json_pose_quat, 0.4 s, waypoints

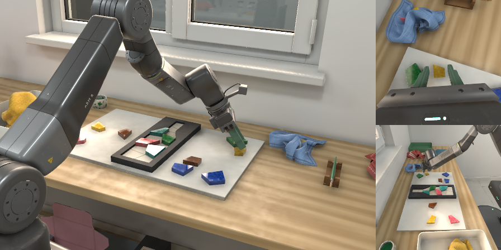R 750 -187 55, 24 -49 -84, -90 -44 0, 45. Base. Camera -330 -565 605, 81 42 -41, 47 -88 3
{"arm": {"position": [0.750, -0.187, 0.055], "rotation": [0.150, 0.814, -0.506, 0.243], "gripper": 0.045}, "base": [0.000, 0.000, 0.000]}

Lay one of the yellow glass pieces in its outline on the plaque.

{"arm": {"position": [0.750, -0.188, 0.035], "rotation": [0.150, 0.812, -0.510, 0.242]}}
